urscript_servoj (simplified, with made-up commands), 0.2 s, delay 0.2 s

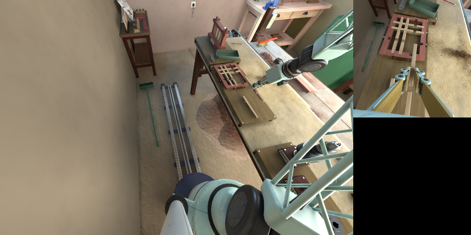R joints 16 37 118 -105 -18 63, 808 -114 82, 40 19 -90, 49 -87 3, 14. Torso joints 162. Base. Camera 44 230 688, 49 16 -86, 31 -95 0
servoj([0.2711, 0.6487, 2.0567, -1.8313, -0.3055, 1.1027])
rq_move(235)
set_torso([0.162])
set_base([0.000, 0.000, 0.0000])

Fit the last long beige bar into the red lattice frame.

servoj([0.1583, 0.6994, 1.9269, -1.9350, -0.2421, 1.3081])
rq_move(255)
set_base([0.000, 0.000, 0.0001])
